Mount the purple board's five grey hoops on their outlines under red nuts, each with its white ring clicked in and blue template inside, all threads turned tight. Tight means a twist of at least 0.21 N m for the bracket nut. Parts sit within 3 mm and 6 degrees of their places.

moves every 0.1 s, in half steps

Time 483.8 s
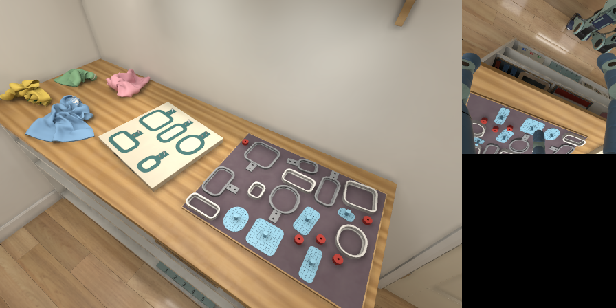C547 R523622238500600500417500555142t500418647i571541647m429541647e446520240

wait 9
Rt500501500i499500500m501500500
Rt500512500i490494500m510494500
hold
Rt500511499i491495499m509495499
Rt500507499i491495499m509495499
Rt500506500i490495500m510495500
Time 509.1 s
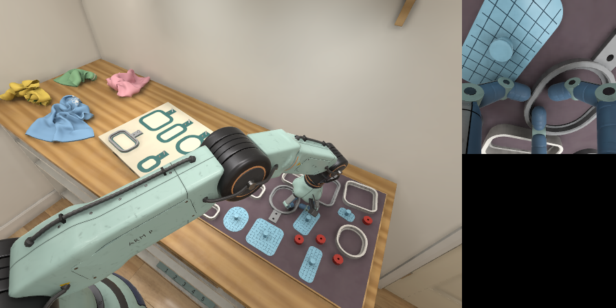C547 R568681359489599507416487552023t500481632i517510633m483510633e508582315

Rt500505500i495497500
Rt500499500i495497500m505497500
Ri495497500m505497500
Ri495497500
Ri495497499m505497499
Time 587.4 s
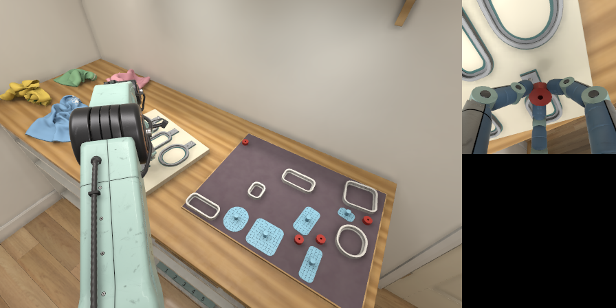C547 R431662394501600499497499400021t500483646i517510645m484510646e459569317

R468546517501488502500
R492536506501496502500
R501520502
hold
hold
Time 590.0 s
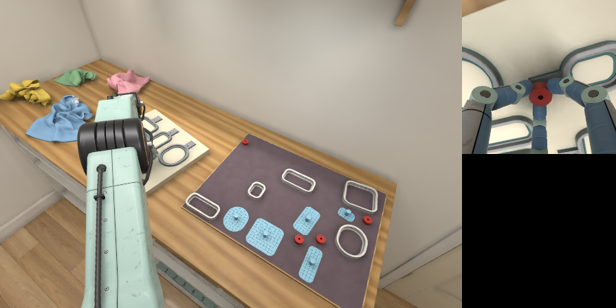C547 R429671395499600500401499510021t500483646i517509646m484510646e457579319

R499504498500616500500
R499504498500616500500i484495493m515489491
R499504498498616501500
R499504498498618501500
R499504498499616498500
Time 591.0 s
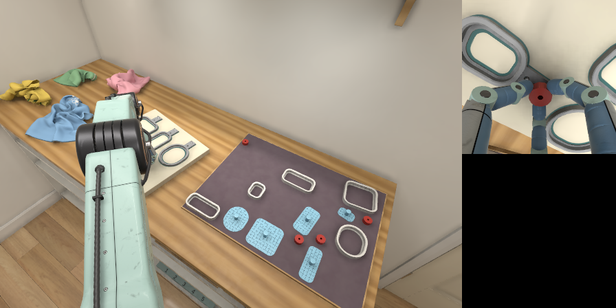C547 R428671395500600500566500575021t500483646i517510646m484510646e457579319

R498504501500618500500
R500504500500618500500
R500504500500616500500
R501504502499616498500
R501504502499616498500
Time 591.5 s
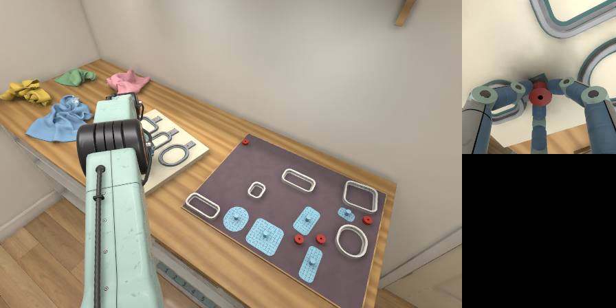C547 R428671395499600500597501475021t500483646i517510646m484510646e456579319

R500504500500616500500
R500504500500610500500
R500504500500568500500
R500504500500524500500
hold
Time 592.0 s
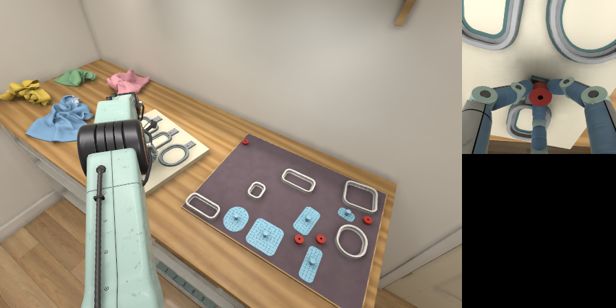C547 R428671396499600501555501417021t500483646i517510646m484510646e457579319

hold
R500500500
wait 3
Rt500509496i487495494m514491493
Rt500504499i494498498m506496498
Rt500499500i501500500m499500500
Rt500497500i502501500m498501500
Rt500495500i504502500m496502500
Ri503502500
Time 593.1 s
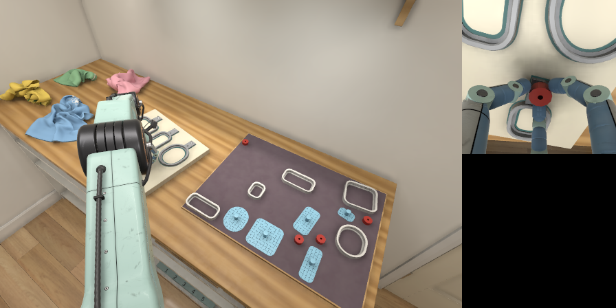C547 R428671396499600500555501416028t500479646i520511646m481511646e457579319

hold
Rt500497500
R500500500500498500500
R500502500500464500500t500498500m499500500
R500504500500418500500i501500500
R500502500500396500500t500499500
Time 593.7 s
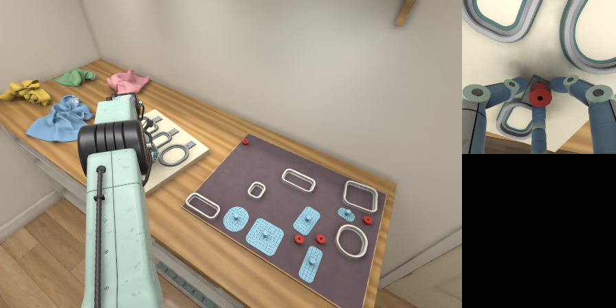C547 R428671396499600500577501437033t500475647i521512646m478512647e457580319

R500500500500392500500
R500498500500390500500
R500500500500392500500
R500500500501390502500
R500500500501390502500
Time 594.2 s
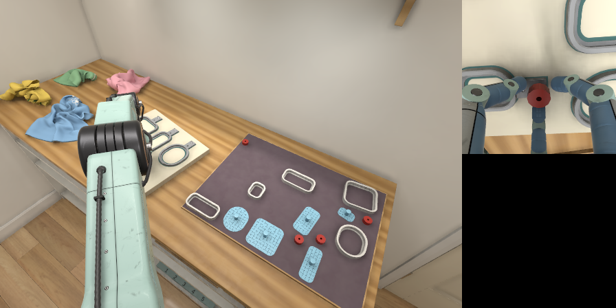C547 R428671396499600500594501534034t500474647i522512646m478512647e457580319

R500498500500390500500
R500500500500390500500
R500500500500392500500
R500500500500390500500
R500500500500392500500
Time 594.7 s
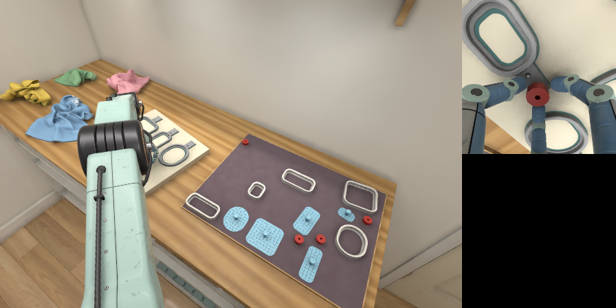C547 R428671396500600500517500598034t500474647i522512646m478512647e457580319

R500500500500392500500
R500498500500390500500
R500498500501390502500
R500500500501390502500
R502500499500390500500
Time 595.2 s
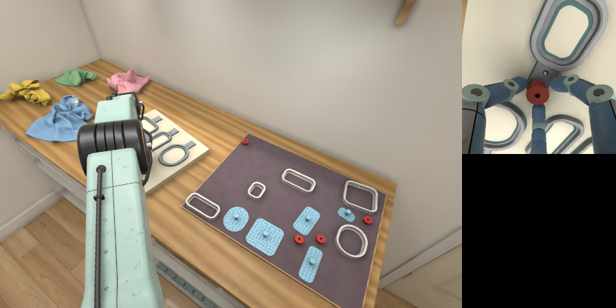C547 R428671396499600500424499565034t500474647i522512646m478512647e457579319

R501500497500392500500
R499500498500392500500
R500500500502390499500
R500500500502390499500
R500500500500392500500
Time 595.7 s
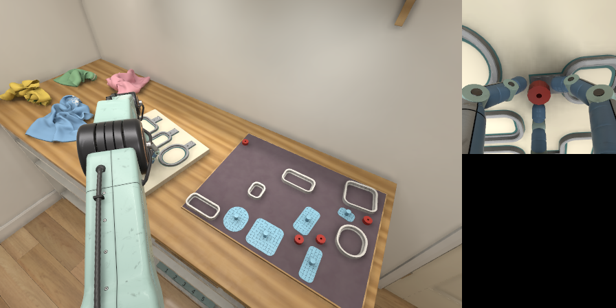C547 R428671395500600500406500467034t500474647i522512646m478512647e457579319

R500500500500392500500
R500500500500390500500
R500500500500390500500t500504500i498499500m503498500
R500500500501392502500t500505500i496498500m505498500
R500498500501394502500t500505500
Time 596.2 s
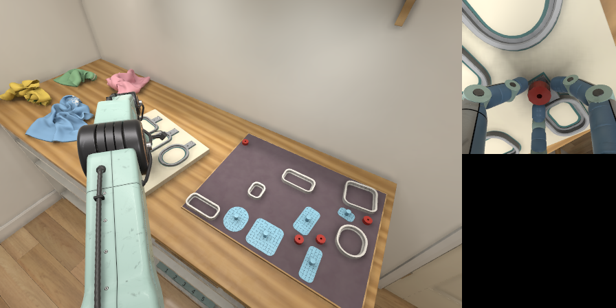C547 R428671395499600500481500402030t500477647i521512646m480511647e457579319

R500498500500428500500t500505500i496498500m505498500
R500500500500476500500t500505500i496498500m504497500
R500502500500536500500t500503500m500499500
R500502500500588500500t500504498i495497498m506497497
R502502499500612500500t500508495i489494494m512493493
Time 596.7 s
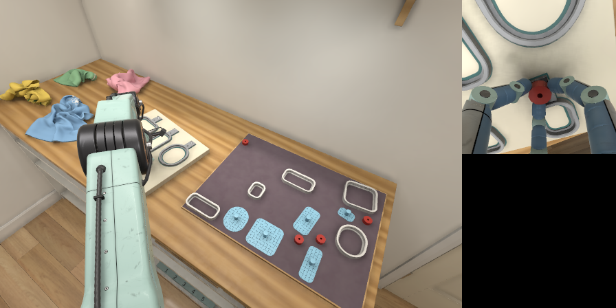C547 R428671395499600500480500402023t500481647i518510647m483510647e457579319

R502502499499618498500t500513493i483491490m517491490
R500500500499618498500i484492491m516491491
R499500498500616500500i485492492m516492492
R499498498500616500500
R499498498498618501500m515493492
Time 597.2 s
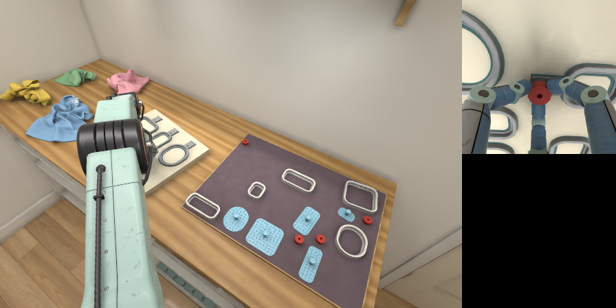C547 R429671395500600500403500474021t500482646i517509646m484508646e457579319

R499500498498620501500
R499500498500618500500
R499500498499618498500
R497500499498616501500
R497500499500618500500
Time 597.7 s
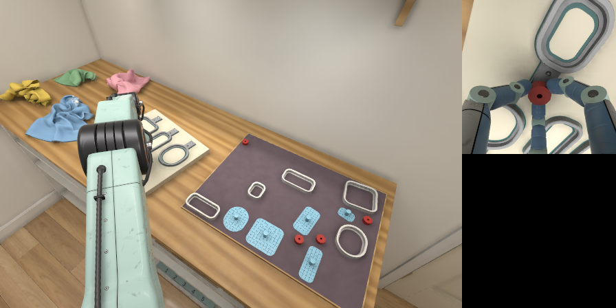C547 R429671395500600500435500576021t500482646i517509646m484508646e457579319

R497498499500618500500
R497500499500618500500
R496500501500616500500
R496498501500618500500
R497500502500618500500
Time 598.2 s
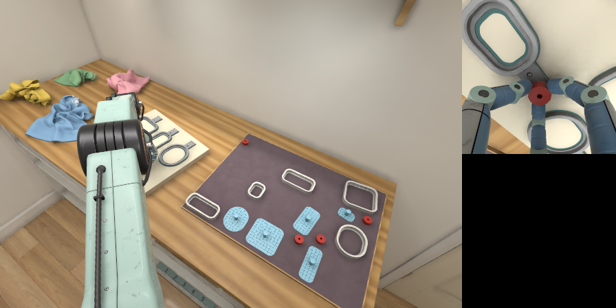C547 R429671395500600500541500591021t500482646i517509646m484508646e457579319

R497500502500618500500
R497498502501618502500
R499500503501618502500
R499500503500616500500
R499500503499616498500
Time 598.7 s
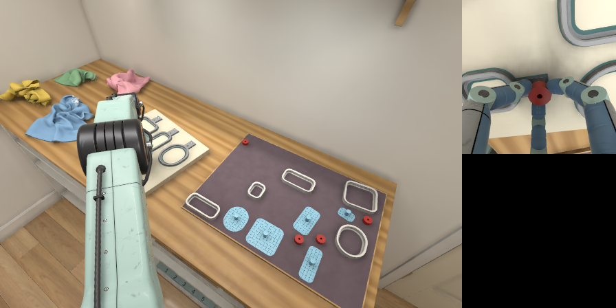C547 R428671395499600500600501503021t500482646i517510646m484509646e457579319

R499500503500618500500
R499500503500620500500
R501500502500614500500
R501500502500576500500
R501500502500532500500i485491492m516494492
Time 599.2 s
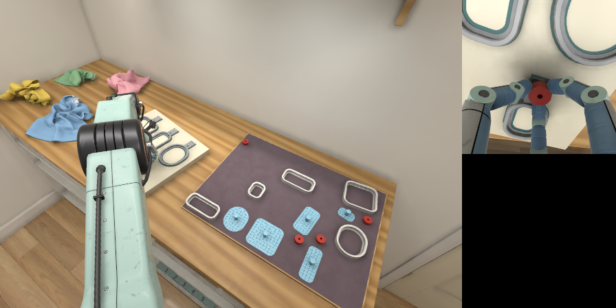C547 R428671395499600500557501418021t500482646i517510646m484509646e457579319

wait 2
Rt500510496i487493494m514494494
Rt500504499i494497498m506497498
Rt500499500i501500500m499500500
Rt500497500i502501500m498501500
Rt500495500i504502500m496502500
R500500500
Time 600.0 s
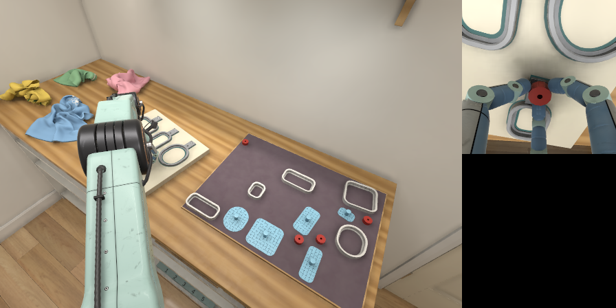C547 R428671395499600500555501416026t500479646i519511646m482510647e457579319

Rt500498500i502501500
Rt500499500m498501500
R500500500500496500500t500499500
R500500500500462500500t500498500i501501500m499501500
R500500500500420500500m499501500
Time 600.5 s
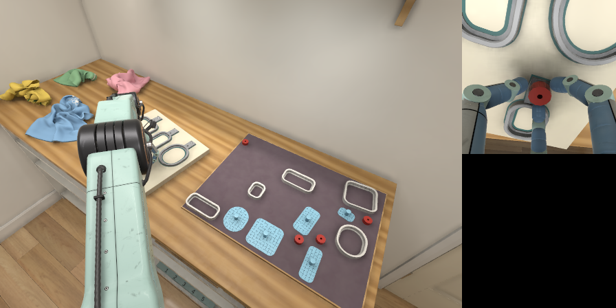C547 R428671395499600500565501424032t500476646i521512646m479512647e457579319

R500500500500398500500
R500500500502390499500
R500500500503390501500
R500500500500392500500
R502500499500390500500
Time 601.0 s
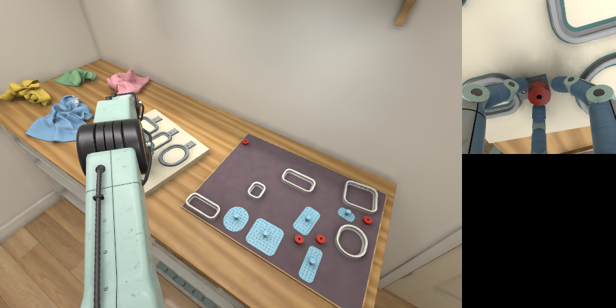C547 R428671395500600500599500514034t500475646i522513646m478513647e457579319

R500500500500390500500
R500500500500390500500
R500500500500392500500
R500500500500392500500
R500500500500390500500
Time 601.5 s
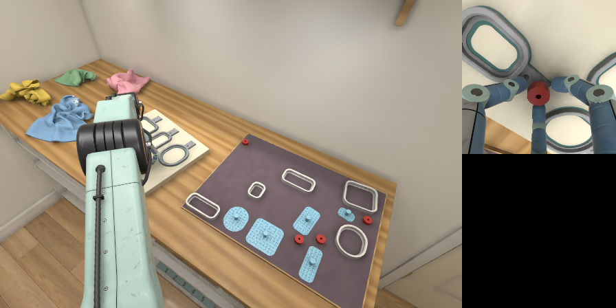C547 R428671395500600500538500593034t500475646i522513646m478513647e457579319

R500500500500390500500
R500500500500392500500
R500500500500390500500
R500500500500390500500
R500500500500390500500
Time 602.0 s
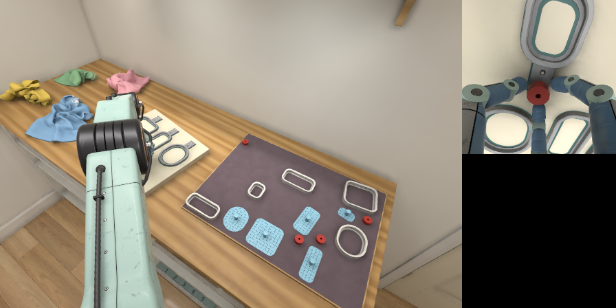C547 R428671395499600500439499579034t500475646i522513646m478513647e457579319

R500500500500392500500
R500500500500390500500
R500500500500390500500
R500500500500392500500
R500500500500392500500
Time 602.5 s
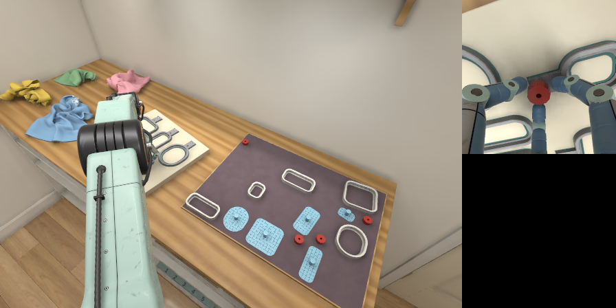C547 R428671395499600500401499487034t500475646i522513646m478513647e457579319

R500500500500390500500
R500500500501390502500
R500500500501392502500
R500500500502390499500t500503500i498498500m503498500
R500500500502390499500t500504500i496498500m504498500
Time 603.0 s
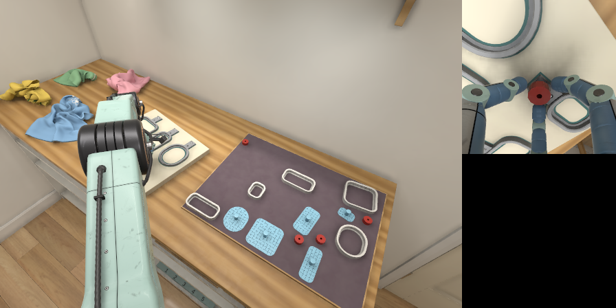C547 R428671395500600500461500408033t500475646i522513646m478512647e457579319

R500500500501394502500t500504500m504498500
R500500500500430500500t500504500i496498500m504497500
Rt500504500i496498500m504497500
R500500500500534500500t500504500i501500500m505497500
R500502500500588500500t500501499i497498498m503498498
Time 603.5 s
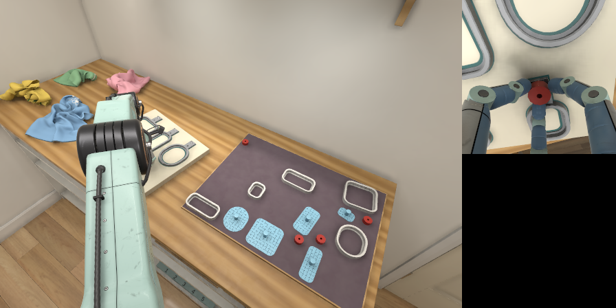C547 R428671395500600500501500400024t500481647i518511647m483510647e457579319

R500502500500612500500t500506497i491495495m509494495
R500502500500618500500t500511494i484491492m514490491
R500500500500620500500t500513494i484491492m515490491
R500500500498618501500
R500500500498618501500m514490492
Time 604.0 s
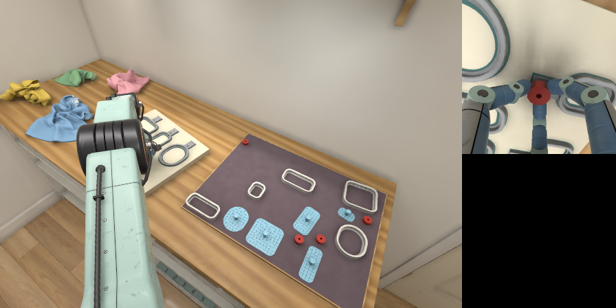C547 R428671395499600500412499453021t500481646i516510645m485510646e457579319

R500500500499618498500i486492493
R500500500499616498500
R500500500500618500500
R500498500500618500500
R499500498500618500500
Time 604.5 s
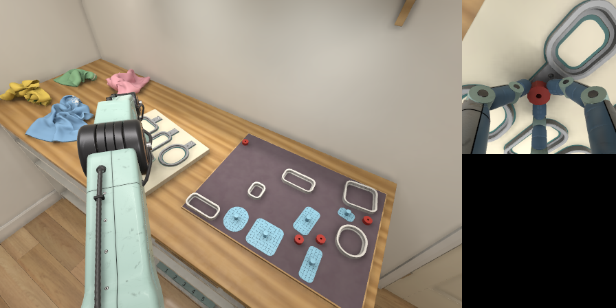C547 R429671395500600500420500559021t500481646i516510645m485509646e457580319

R499500498500618500500m513489492
R499500498500618500500
R499500498498618501500
R499500498500618500500
R497500499500618500500
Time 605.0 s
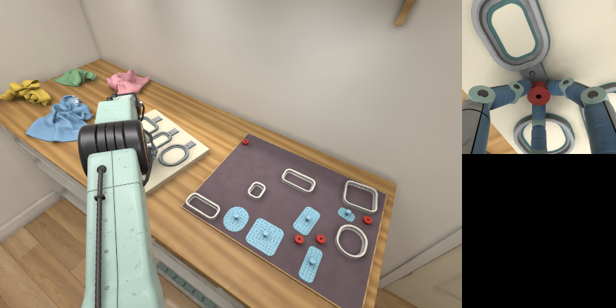C547 R429671395500600500519500598021t500481646i515510645m484509646e457580319

R497500499500618500500
R498500501500618500500i488490493
R498500501500616500500
R497500499500616500500
R497500499500618500500
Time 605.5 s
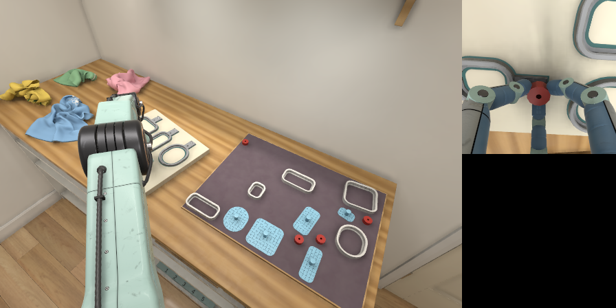C547 R429671395500600500596500526021t500481646i516510645m484509646e457580319

R498500501500618500500
R498500501500618500500
R498500501500618500500
R498500501500614500500
R498500501500578500500
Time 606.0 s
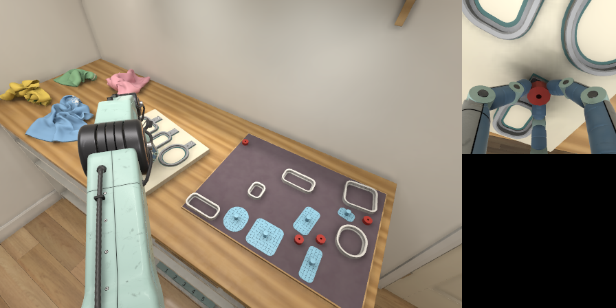C547 R429672395499600500566500425021t500481646i516510645m484509646e457579319

R498500501500530500500
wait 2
Rt500507497i493494497m508493496
Rt500501499i499499499m502499499
Rt500498500i501501500m499501500
Rt500496500i503502500m497502500
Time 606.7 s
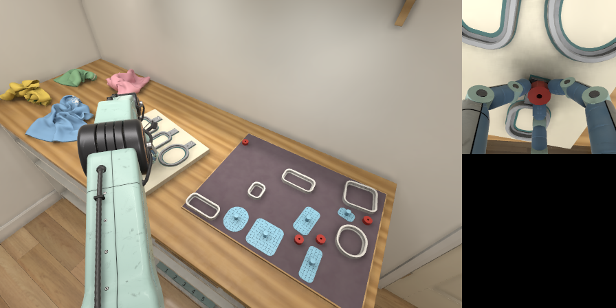C547 R428671395499600500555500417025t500480646i517511646m483511646e457579319

Rt500496500i503501500m496501500
Rm497501500
Rm497501500
Rt500499500i501500500
R500500500500482500500i502500500
R500500500502436499500t500499500
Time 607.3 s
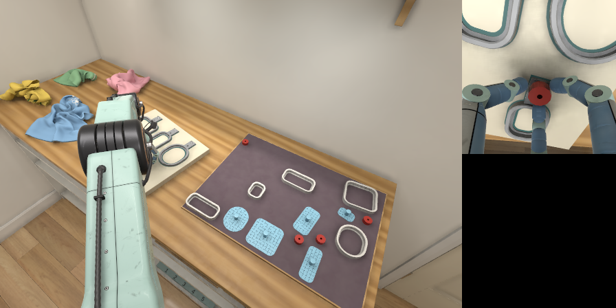C547 R428671395499600500560500420032t500476646i520512646m479512646e457579319

R500500500502398499500
R500500500500384500500
R500500500500384500500t500499501i501501501
R500500500500384500500
R500500500500382500500
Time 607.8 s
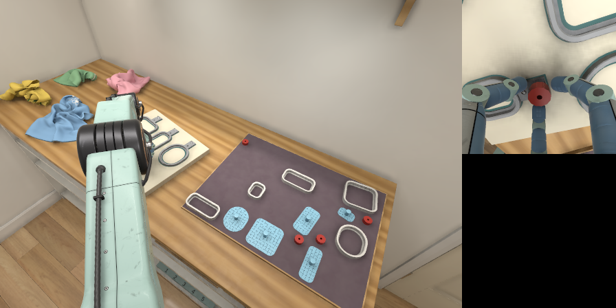C547 R428671395500600500599500512034t500475647i522513647m479512646e456579319

R500500500500382500500m499501500
R500500500501382502500
R500500500501382502500
R500500500500384500500
R501500502500382500500
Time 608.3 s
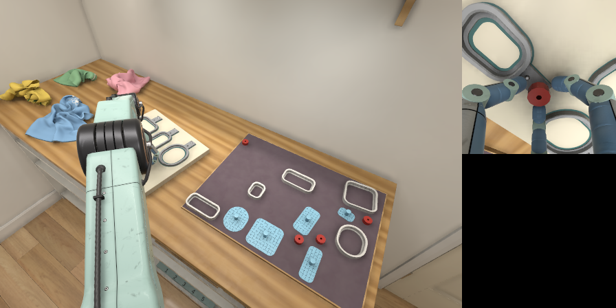C547 R428671395499600500532500595035t500474647i523513647m478513646e457579319

R500500500500382500500
R500500500500384500500
R500500500500384500500
R500500500500382500500
R500500500500382500500
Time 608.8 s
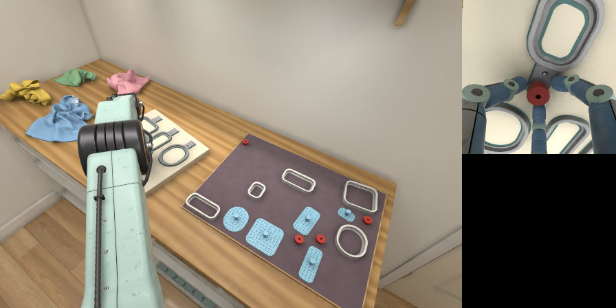C547 R428671395499600500429500570035t500474647i523513647m478513646e457580319

R500500500500384500500
R500500500501384502500
R500500500501382502500
R500500500502382499500
R500500500502382499500
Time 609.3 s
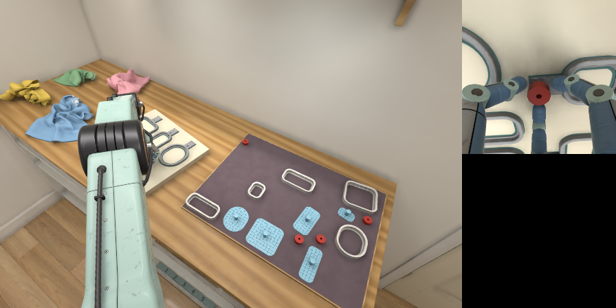C547 R428672395499600500406499466035t500474647i523513647m478513646e457580319

R500500500500382500500
R500500500500382500500
R500500500501382502500t500506500i495497500m504498500
R500498500501384502500
R500500500500402500500t500506500i495497500m504497500
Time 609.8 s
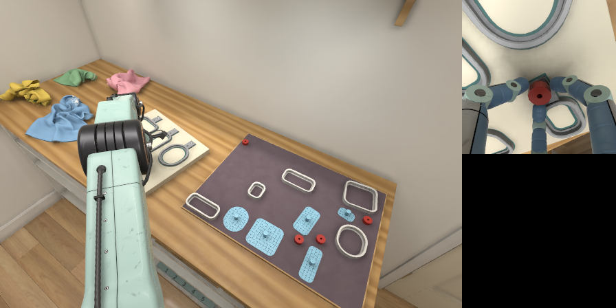C547 R428671395499600500490500401029t500479647i520511647m480512647e457579319

R500500500500448500500t500506500i495497500m504497500
R500500500500502500500t500501499i499499499m504497500
R500500500500562500500m504498500
R499502498500602500500t500505498i495497498m503498499
R500500500500616500500t500510497i487494495m508494496
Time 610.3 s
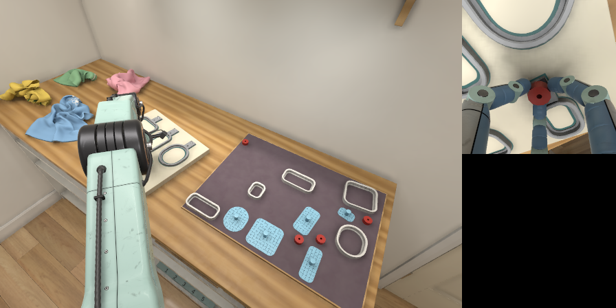C547 R428671395499600500470500405024t500480647i518510647m484511647e457579319

R500500500499618498500t500515495i482491492m513490492
R500500500499618498500t500515493i481490490m515489490
R500500500500618500500
R500500500500618500500i483490491m514489491
R500500500500618500500
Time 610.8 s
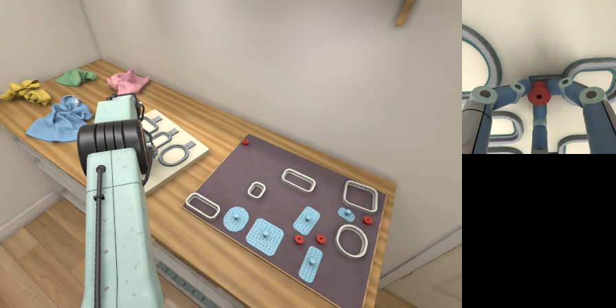C547 R429672395500600500401500486021t500482647i516510647m485510646e457579319

R498500501500618500500
R498500501498616501500
R500500500498618501500
R500500500500618500500
R500500500500618500500
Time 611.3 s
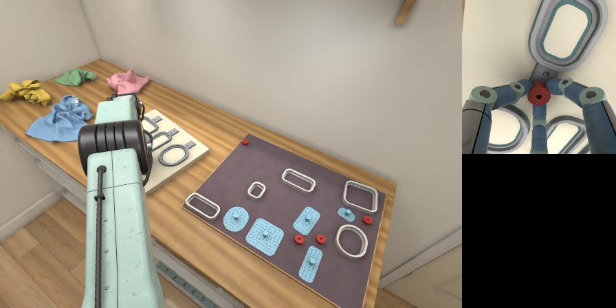C547 R429672395500600500444500583021t500482647i516510647m484510646e457580319

R498500501500618500500
R498500501500618500500i485489491m514488491
R500500500500620500500
R500500500500618500500
R500500500500618500500
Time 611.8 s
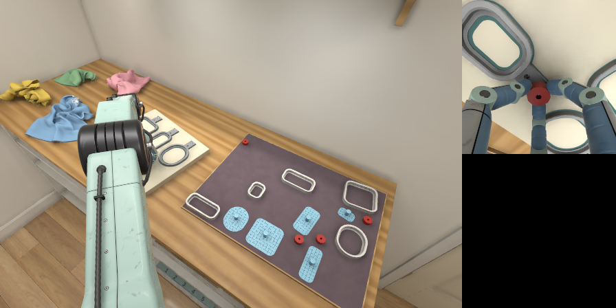C547 R429672395499600500551500586021t500482647i515510647m484509646e457579319

R498500501500616500500
R498500501500616500500
R497500499500618500500
R497500499500618500500
R498500501500618500500
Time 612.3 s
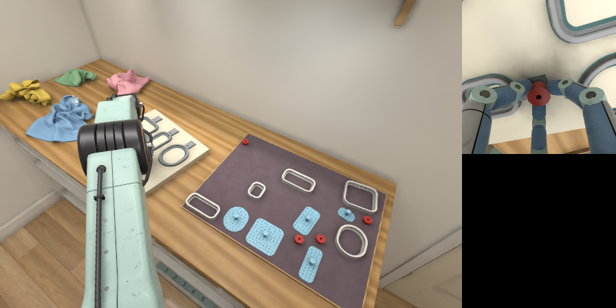C547 R429672395499600500600501493021t500482647i515510646m484510646e457579319

R498500501500618500500
R498500501498618501500i486488492
R498500501498598501500
R498500501499554498500
hold
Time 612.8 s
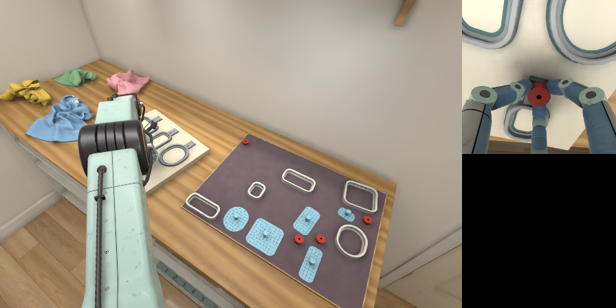C547 R429672395499600500556500417021t500482647i516510647m484510646e457580319

R498500501500502500500
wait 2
Rt500509497i491492496m509492495
Rt500501499i498499499m502499499
Rt500498500i501501500m498501500
Rt500496500i503502500m497502500
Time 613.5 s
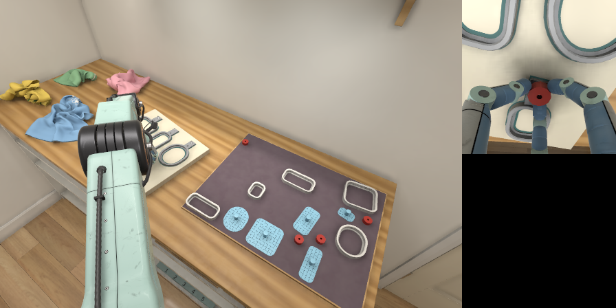C547 R428672395500600500555500416025t500480647i517511647m483511647e457580319

Rt500494500i506503500m495502500
Rt500494500i506502499m494502500
Rt500497500i504501499m497501500
Ri501500500
R500500500500482500500
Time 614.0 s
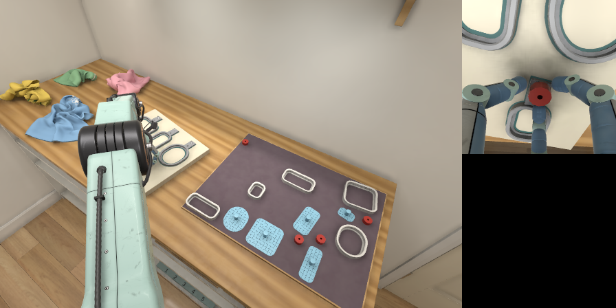C547 R428672395499600500557500418035t500475647i522513647m478513647e457580319

R500500500500436500500
R500500500500400500500
R500500500501388502500
R500500500501386502500
R502500499500384500500
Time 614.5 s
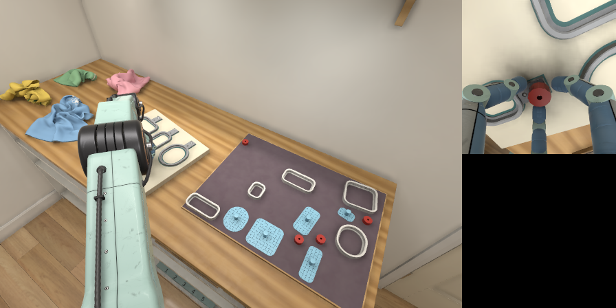C547 R428672395499600500600501499035t500475647i522513647m478513647e457580319

R500500500500384500500
R500500500501386502500
R500500500501386502500
R500500500500384500500
R500500500500386500500
